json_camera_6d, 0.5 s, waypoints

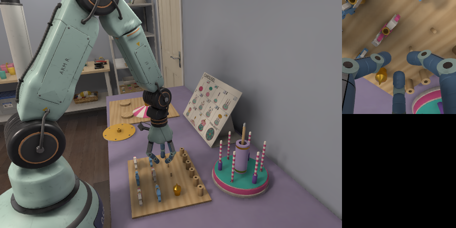R -33 170 841, 5 91 42, 88 -24 41, 25, tips 0 -21 146, 18 10 146, -18 10 146. Base. Camera 616, -5 -90 -42
{"arm": {"position": [-0.033, 0.170, 0.841], "rotation": [-0.473, -0.345, 0.811, 0.880, -0.241, 0.410], "gripper": 0.025, "thumb": [0.000, -0.021, 0.146], "index": [0.018, 0.010, 0.146], "middle": [-0.018, 0.010, 0.146]}, "base": [0.000, 0.000, 0.000]}

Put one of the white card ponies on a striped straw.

{"arm": {"position": [-0.067, 0.190, 0.850], "rotation": [-0.228, -0.399, 0.888, 0.972, -0.141, 0.186], "gripper": 0.026, "thumb": [0.000, -0.021, 0.146], "index": [0.018, 0.010, 0.146], "middle": [-0.018, 0.011, 0.146]}, "base": [0.000, 0.000, 0.000]}
